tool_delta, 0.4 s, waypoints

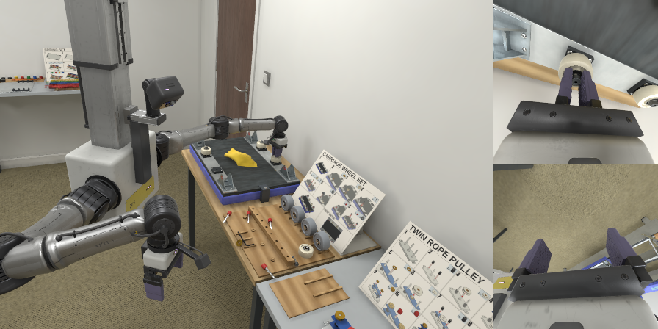R -148 617 590, 0 100 0, -23 0 -97, 94. L 221 807 1702, 0 100 0, -59 0 81, 15. Base. Camera 932, 3 46 89, 100 -7 0

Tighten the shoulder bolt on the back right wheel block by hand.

R500500500 L501500500500500611486 B500500500
